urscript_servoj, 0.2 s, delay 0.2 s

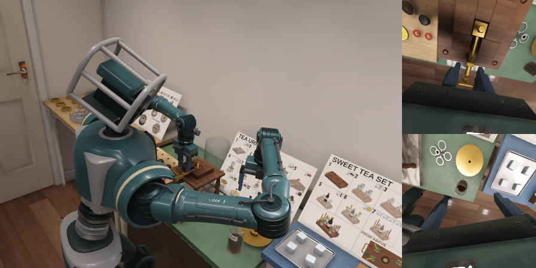R joints 105 52 -90 105 102 -99 12, 439 -233 285, 0 1 -100, 67 -74 0, 110. L joints 95 40 -91 125 -86 90 98, 343 116 202, 0 0 -100, 21 -98 0, 38. Torso joints 353. Base. Camera -192 -808 907, 49 74 -45, 85 -52 7
servoj([1.8371, 0.9116, -1.5726, 1.8370, 1.7848, -1.7214, 0.2064]) # right
rq_move(0) # right
servoj([1.6584, 0.6966, -1.5848, 2.1902, -1.4925, 1.5697, 1.7023]) # left
rq_move(166) # left
set_torso([0.353])
set_base([0.000, 0.000, 0.0000])

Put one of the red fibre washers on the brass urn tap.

servoj([1.7220, 0.9342, -1.5585, 2.2671, -1.4154, 1.6163, 1.7603]) # left
